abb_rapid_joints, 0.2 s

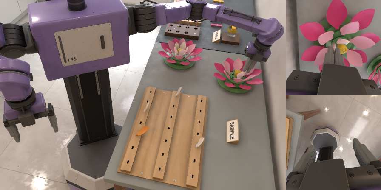R joints 152 48 41 119 -28 -92 77, 421 -213 234, 0 0 -100, 0 -100 0, 94. L joints 112 113 72 81 -50 -125 -19, 244 688 84, -9 -16 -98, -53 -83 18, 6. Torso joints 699. Base. Camera 958 -93 840, -66 25 -70, 35 94 1
T_ROB_R: MoveAbsJ [151.6,47.9,41.0,118.9,-28.3,-92.0,77.1], vmax, fine, tool0;
T_ROB_R: g_MoveTo 94.0;
T_ROB_L: MoveAbsJ [112.4,113.3,72.0,80.7,-49.9,-124.9,-19.3], vmax, fine, tool0;
T_ROB_L: g_MoveTo 5.6;
Set_torso [698.7];
Set_base [0.0,0.0,0.0];

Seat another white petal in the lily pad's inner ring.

T_ROB_R: MoveAbsJ [151.5,47.7,41.1,118.8,-28.2,-92.0,77.2], vmax, fine, tool0;
T_ROB_L: MoveAbsJ [112.9,113.2,70.4,80.2,-51.1,-123.1,-20.5], vmax, fine, tool0;
T_ROB_L: g_MoveTo 0.0;
